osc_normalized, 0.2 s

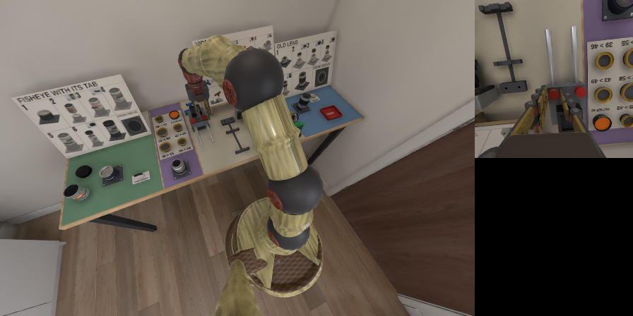R 659 137 98, 0 0 -100, 1 100 0, 29. Base. Camera 40 171 713, 46 -16 -87, -33 -94 0

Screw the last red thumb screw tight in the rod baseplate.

[0.000, 0.000, 0.000, 0.000, 0.000, 0.000, 1.00, 0.000, 0.000, 0.000]
